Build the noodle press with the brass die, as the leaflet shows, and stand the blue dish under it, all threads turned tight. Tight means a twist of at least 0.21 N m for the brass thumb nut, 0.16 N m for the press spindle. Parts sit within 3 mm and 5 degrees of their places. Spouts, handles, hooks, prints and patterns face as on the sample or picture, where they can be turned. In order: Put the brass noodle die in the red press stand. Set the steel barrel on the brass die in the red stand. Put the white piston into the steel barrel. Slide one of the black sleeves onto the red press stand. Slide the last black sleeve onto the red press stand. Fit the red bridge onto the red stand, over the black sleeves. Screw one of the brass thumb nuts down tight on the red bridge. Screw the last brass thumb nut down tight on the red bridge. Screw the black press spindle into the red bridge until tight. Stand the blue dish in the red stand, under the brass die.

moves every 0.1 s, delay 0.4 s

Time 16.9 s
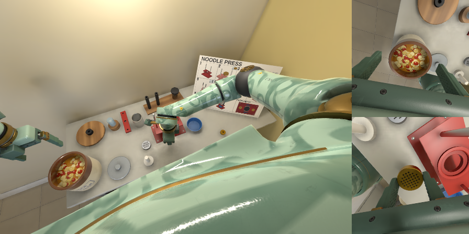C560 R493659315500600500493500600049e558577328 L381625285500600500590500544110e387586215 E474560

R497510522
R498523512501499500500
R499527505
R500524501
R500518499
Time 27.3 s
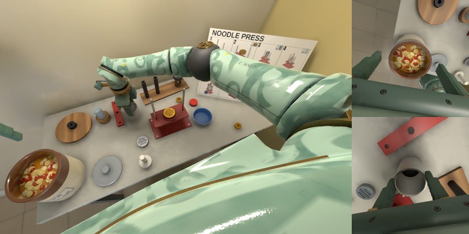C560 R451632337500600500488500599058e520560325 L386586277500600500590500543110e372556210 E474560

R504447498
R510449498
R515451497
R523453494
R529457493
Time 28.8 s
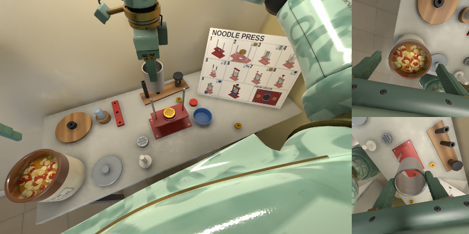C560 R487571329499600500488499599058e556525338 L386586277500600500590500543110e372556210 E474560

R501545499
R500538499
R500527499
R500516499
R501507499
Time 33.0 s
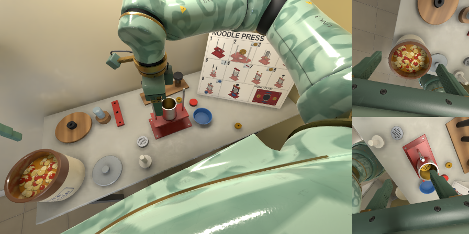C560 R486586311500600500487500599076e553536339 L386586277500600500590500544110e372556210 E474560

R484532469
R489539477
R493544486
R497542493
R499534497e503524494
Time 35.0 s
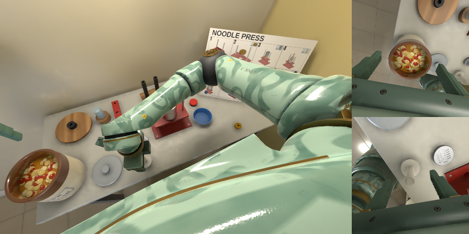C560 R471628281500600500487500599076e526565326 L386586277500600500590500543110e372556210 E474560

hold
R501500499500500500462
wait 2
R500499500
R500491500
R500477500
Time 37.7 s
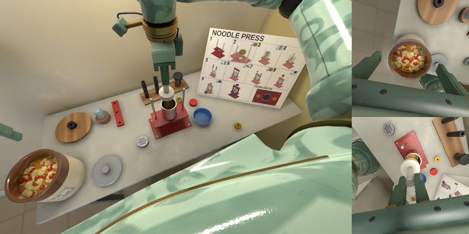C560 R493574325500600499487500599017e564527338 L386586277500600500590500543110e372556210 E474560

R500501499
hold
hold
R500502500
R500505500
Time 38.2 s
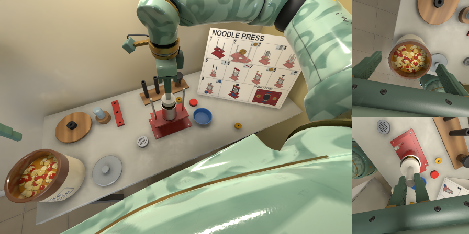C560 R494585326500600500487500599017e565534338 L386585277500600500590500544110e372556210 E474560

R500507500
R500507500
R500508499
R500508499
R500505500
hold
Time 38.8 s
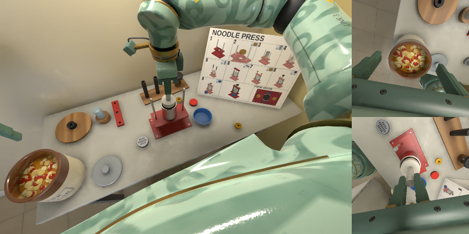C560 R494587327500600500487500599017e565535338 L386586277500600500590500544110e372556210 E474560

hold
hold
R501510499
R501521499
R500525499
R500524500
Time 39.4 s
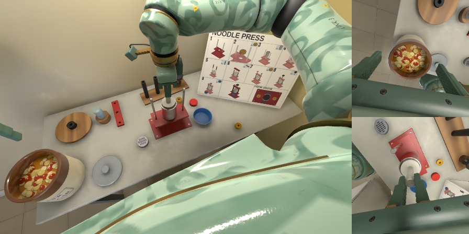C560 R494591327500600500487500599017e565537338 L386586277500600500590500543110e372556210 E474560

R500518499
R500511499
R500505500
hold
hold
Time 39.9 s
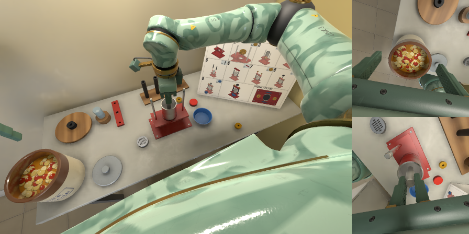C560 R494601327500600500487500599017e565543338 L386586277500600500590500543110e372556210 E474560

hold
R500491500
R500482500
R501477500
R501476500
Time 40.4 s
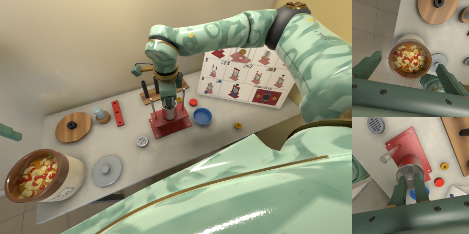C560 R494604327500600500487500599017e565545338 L386586277500600500590500544110e372556210 E474560

R500476499
R500476499
R500478499
R500481500
R501488500
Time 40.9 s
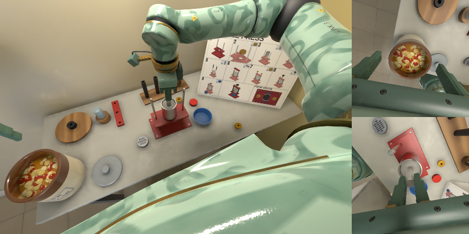C560 R494594327500600500487500599017e565540338 L386586277500600500590500543110e372556210 E474560

hold
hold
hold
hold
R499503499500500499500
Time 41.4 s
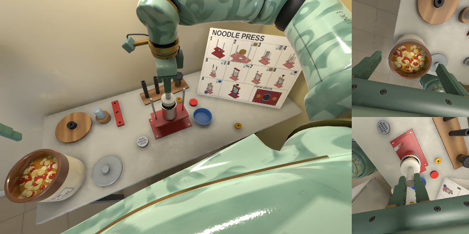C560 R494585327500600500487500599017e565533338 L386586277500600500590500544110e372556210 E474560

R499506499
R500508500
R500509500501500500500
R500509499
R500508499
hold
R501501500
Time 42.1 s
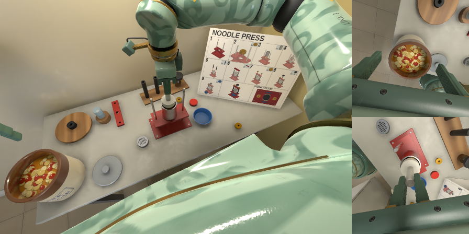C560 R494588327501600500487500599017e565535338 L386586277500600500590500543110e372556210 E474560

hold
hold
R500510499
R500520499
R500525500
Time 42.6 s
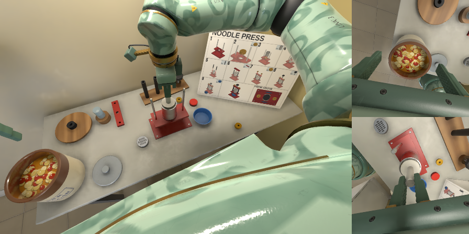C560 R494591327501600501487499599017e564536338 L386586277500600500590500543110e372556210 E474560

R500525500
R500518499
R500511499
R501505499
R501501500
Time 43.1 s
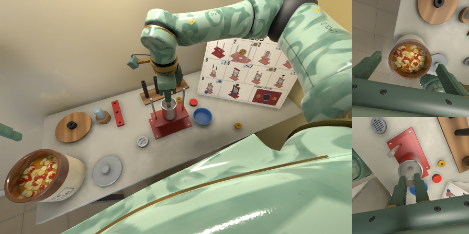C560 R494599327501600501487499599017e564541338 L386586277500600500590500543110e372556210 E474560

hold
hold
R500492500
R500482500
R500476500
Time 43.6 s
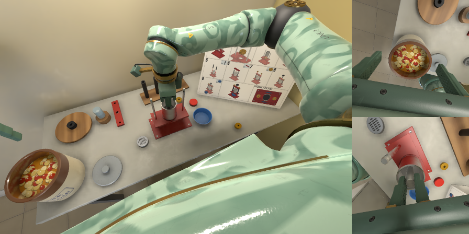C560 R494604326501600501487499599017e564544338 L386586277500600500590500544110e372556210 E474560

R501476499
R501476499
R500477500
R500478500
R500481500
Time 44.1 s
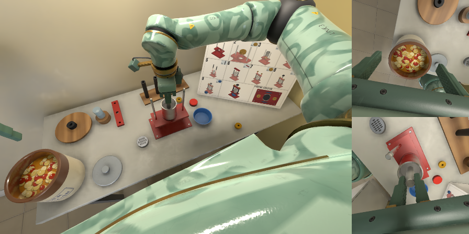C560 R494598327501600501487499599017e564540338 L386586277500600500590500543110e372556210 E474560

R500488499
hold
hold
hold
hold
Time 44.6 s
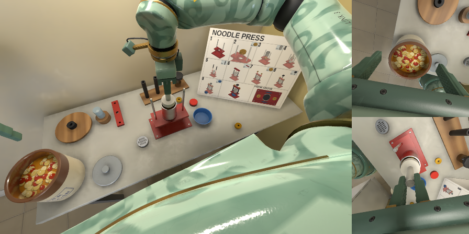C560 R494586327501600501487499599017e565533338 L386586277500600500590500543110e372556210 E474560

R501502500
R501506500
R500508500
R500509500e500510500
R500516500
R500524500
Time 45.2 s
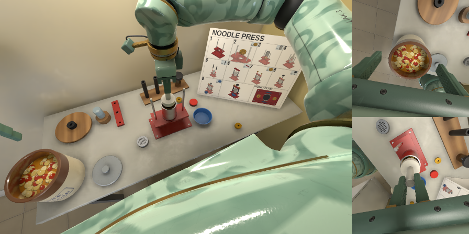C560 R494586326501600501487499599017e564533338 L386586277500600500590500543110e372556210 E474560

R500528499
R500529499
R501523499
R501513500
R500505500
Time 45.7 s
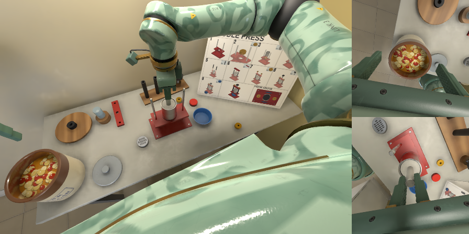C560 R494596327501600501487500599017e564539338 L386586277500600500590500544110e372556210 E474560

hold
hold
R501501499499500500521
hold
R500500500
R500499500
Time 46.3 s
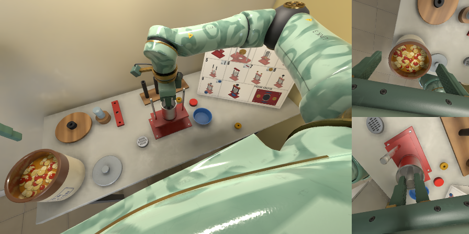C560 R494604327501600501487499599017e564545338 L386586277500600500590500544110e372556210 E474560

R500492500
R500479500
R496474505
R489479513
R481491523
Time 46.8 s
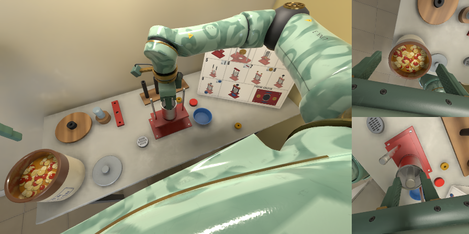C560 R494605327501600500487500599038e564545338 L386586277500600500590500543110e372556210 E474560

R473503533
R468510538
R467513539501500501500
R468514539
R468515539
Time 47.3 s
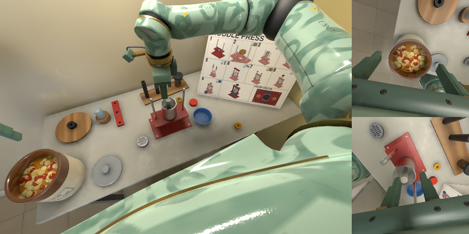C560 R490595331501600500487500599038e560539339 L386586277500600500590500544110e372556210 E474560

R470517536501500501500
R475520531
R483520521501500501500
R492517510
R498512503
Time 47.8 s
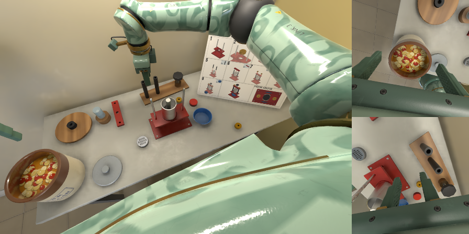C560 R471602354501600499487501599038e540541337 L386586277500600500590500544110e372556210 E474560

hold
hold
hold
R501510499
R502520499
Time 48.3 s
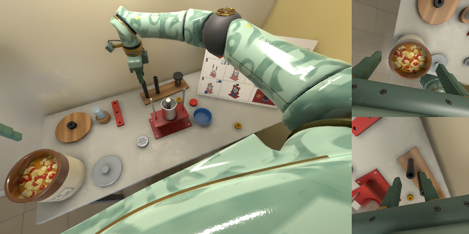C560 R463611363500600499487501599038e528546333 L386586277500600500590500543110e372556210 E474560

R502522500
R501518500
R500510499
hold
hold
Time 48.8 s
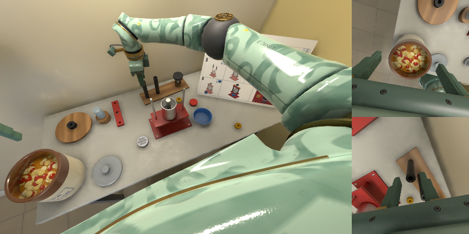C560 R464616363500600500487500599038e528548332 L386586277500600500590500544110e372556210 E474560

R501500500500500500462
hold
hold
hold
R500497499
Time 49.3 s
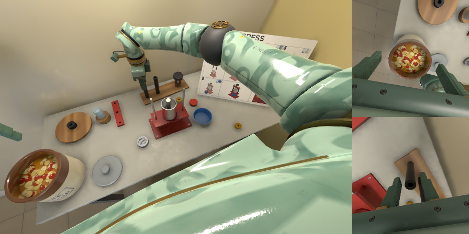C560 R464621363500600500487500599038e527551331 L386586277500600500590500543110e372556210 E474560

R500485499
R500471499
R502462496
R505459491e516481507
R510458481
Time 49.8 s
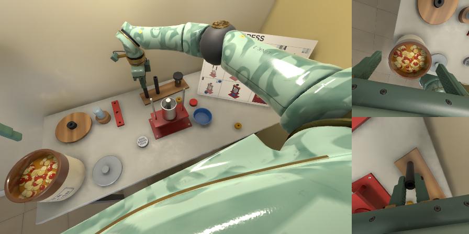C560 R464620363500600500487500599018e527551331 L386586277500600500590500543110e372556210 E474560

R514459472
R516460467
R516460465
R516461466
R517461465
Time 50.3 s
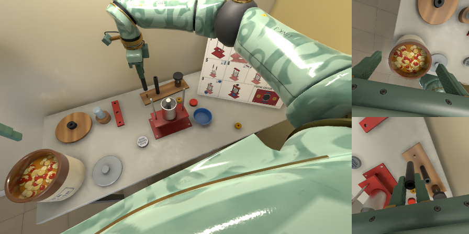C560 R467599357500600501487499599018e534541335 L386586277500600500590500543110e372556210 E474560

R517461465
R516462466
R516463466
R516467467
R513481473
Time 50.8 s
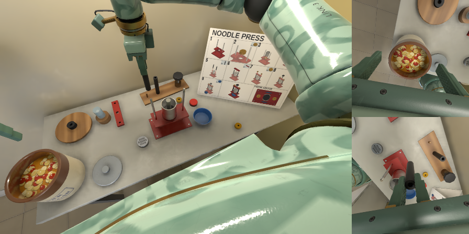C560 R476578339499600501487499599018e547529338 L386586277500600500590500543110e372556210 E474560

R509495481
R504506490
R501512497
R500508500
hold
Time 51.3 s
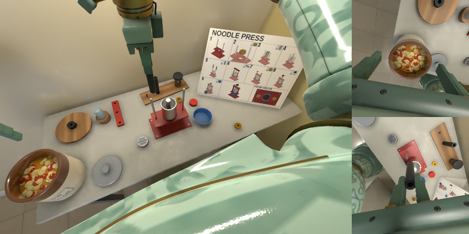C560 R483563323499600500487499599018e553520337 L386586277500600500590500544110e372556210 E474560

R500500499
hold
hold
R495501499
R490503498
R491504498
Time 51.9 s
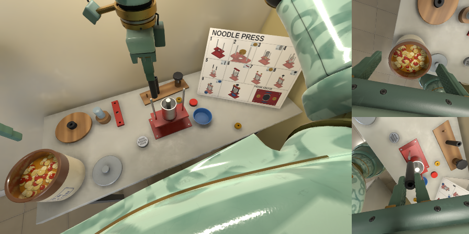C560 R484566321500600500487500599018e553522338 L386586277500600500590500543110e372556210 E474560

R496504499e496507501
R499505499
R500507500
R501508499
R501508499
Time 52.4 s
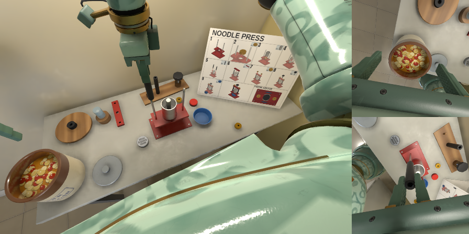C560 R481568321500600500487500599018e551523338 L386586277500600500590500543110e372556210 E474560

R500505500
hold
hold
hold
R501512499
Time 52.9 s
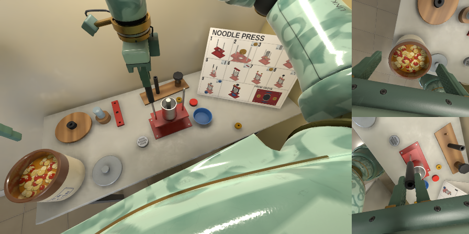C560 R481571320500600500487500599018e550526338 L386585277500600500590500543110e372556210 E474560

R501525499
R500532500
R500533500
R501534499
R501534499
R500533499
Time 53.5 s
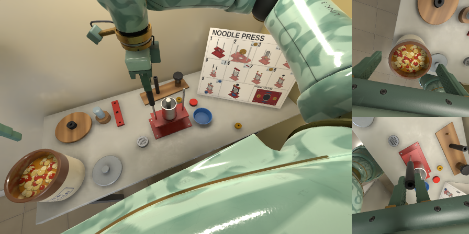C560 R481578320500600500487500599018e550530338 L386585277500600500590500543110e372556210 E474560

R500531499
R500523500
R500514500
R501506499
hold
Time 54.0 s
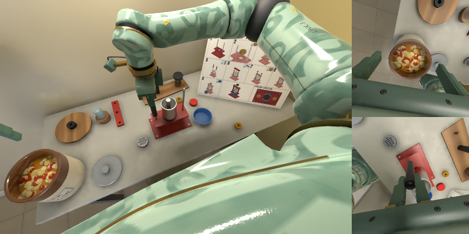C560 R480597320500600500487500599018e550541338 L386585277500600500590500543110e372556210 E474560

hold
hold
R501502500500500499520
hold
R500500500
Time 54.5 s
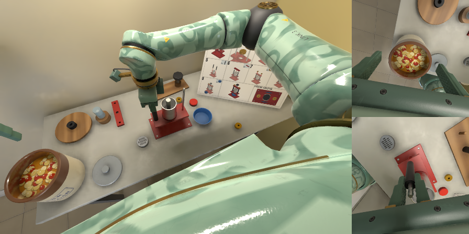C560 R480604321500600500487500599018e551545338 L386585277500600500590500544110e372556210 E474560

hold
R500491499
R500479499
R500467500
R500457501
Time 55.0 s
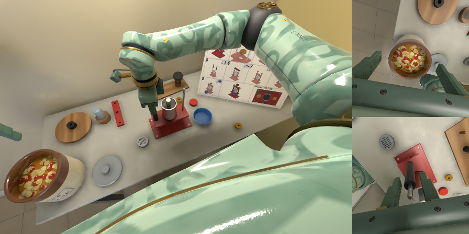C560 R481604321500600500487500599038e550545338 L386585277500600500590500543110e372556210 E474560

R500458507e503478501
R500470516
R499486527
R498502538
R497514543
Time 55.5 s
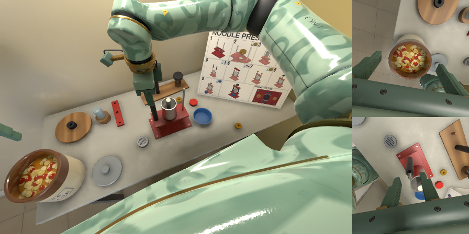C560 R480591321500600500487500599038e550536338 L386585277500600500590500543110e372556210 E474560

R497522544500500501500
R497526544
R498526543
R498527542
R497527541
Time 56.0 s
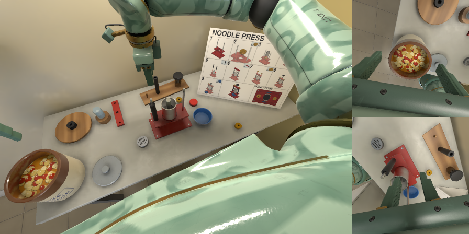C560 R479587340500600500487500599038e551533338 L386585277500600500590500543110e372556210 E474560

R498528538
R498528531
R498524520
R499519508
R500512501
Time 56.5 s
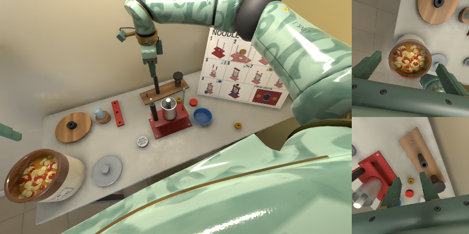C560 R478601363500600499487501599038e546539338 L386585277500600500590500543110e372556210 E474560

hold
R500501500
R500500500
hold
R500505499
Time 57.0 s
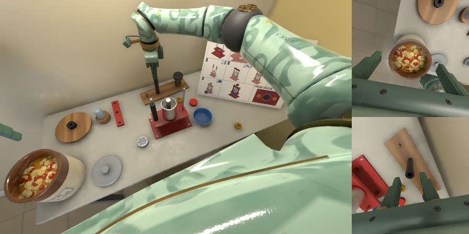C560 R477612370500600500487500599038e540545336 L386585277500600500590500543110e372556210 E474560

R500514499
R500520499
R500520499
R500514499
R500506499
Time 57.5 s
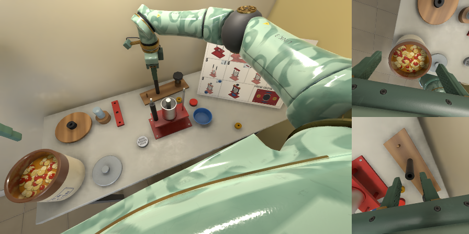C560 R477614370500600500487500599038e540546336 L386585277500600500590500544110e372556210 E474560

hold
hold
R500499500500500500462
hold
hold
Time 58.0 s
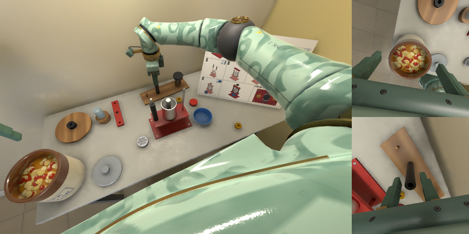C560 R477621370500600500487500599038e538551335 L386585277500600500590500543110e372556210 E474560

hold
R500497500
R500486500
R501473499
R503464497500503500500
R506461493500507500500
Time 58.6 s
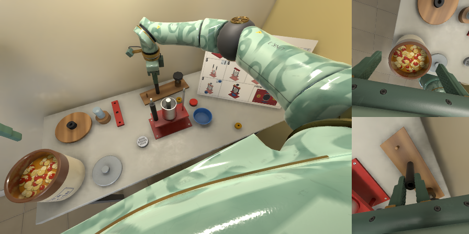C560 R477621370500600500487500599018e538551335 L386585277500600500590500543110e372556210 E474560

R513460485499510500500e524483505
R520461477499513500500
R523462472499515500500
R524463471499516499500
R524464471499515499500
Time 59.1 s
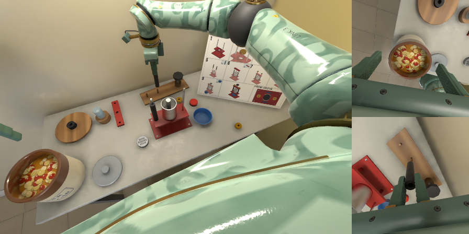C560 R479604368500600501494499600018e543542337 L386585277500600500590500543110e372556210 E474560

R525464470499515499500
R525465470499515499500
R524465471500515500500
R524464471500516500500
R524465471499515499500
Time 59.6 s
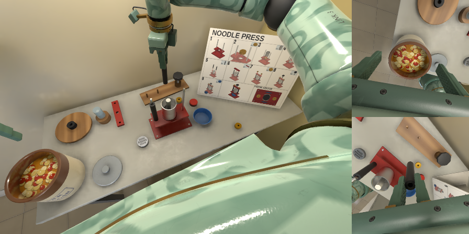C560 R491584353499600500522500598018e561534338 L386586277500600500590500543110e372556210 E474560

R524469472499514499500
R522476474499513499500
R516492480499510500500
R510507487499508500500
R505514494
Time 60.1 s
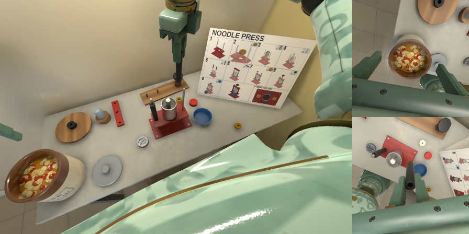C560 R504565338499600501549499587018e574525336 L386586277500600500590500543110e372556210 E474560

R502514498500502500500
R500508499500501500500
hold
hold
hold
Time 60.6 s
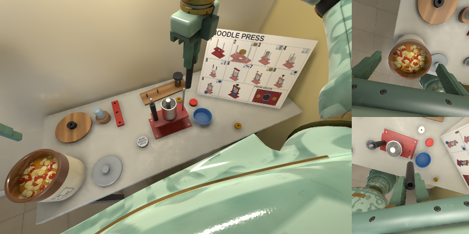C560 R511565330500600500561500579018e581526334 L386586277500600500590500544110e372556210 E474560

R496501504
R492502507501500500500
R493503505
R496503502
R499505500
R500507500
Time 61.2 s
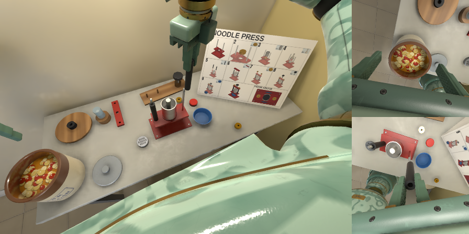C560 R511567330500600500561500579018e581527334 L386586277500600500590500543110e372556210 E474560

R500508500
R500508499
R501505499
hold
hold
